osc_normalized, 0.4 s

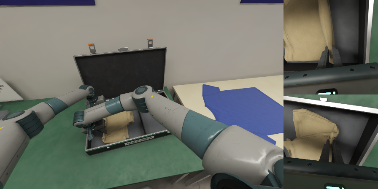R 559 141 42, 17 -21 -96, 1 98 -21, 9. L 734 140 41, -1 -21 -98, 1 98 -21, 12. Base. Head -14 43. Camera 137 -19 752, 71 -18 -68, -25 -97 0

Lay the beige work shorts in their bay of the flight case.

[-0.002, 0.004, -0.006, -0.002, -0.007, -0.001, 0.92, -0.001, 0.006, -0.009, 0.000, 0.000, 0.000, 0.89, 0.000, 0.000, 0.000, 0.000, 0.000]
